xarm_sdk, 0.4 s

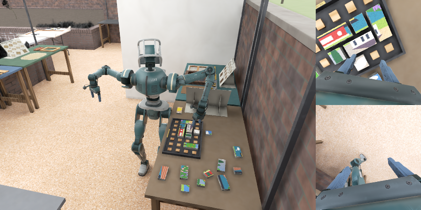R 198 -476 1044, -1 1 -100, -50 -87 0, 110. L 179 450 907, -12 -17 -98, -79 61 -1, 70. Base. Camera 1744 532 1983, -83 -23 -50, -26 97 -1
right.set_servo_cartesian([197.5, -476.1, 1044.0, -179.8, 0.7, -30.0])
right.set_gripper_position(850)
left.set_servo_cartesian([179.0, 450.2, 907.0, -179.3, -12.1, -128.0])
left.set_gripper_position(539)
base.move(0.0, 0.0, 0.0)

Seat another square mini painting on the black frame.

right.set_servo_cartesian([197.5, -476.0, 1043.9, -179.8, 0.7, -30.0])
left.set_servo_cartesian([190.5, 544.7, 896.6, -179.6, -2.0, -91.0])
base.move(-0.1, 0.1, 0.0)
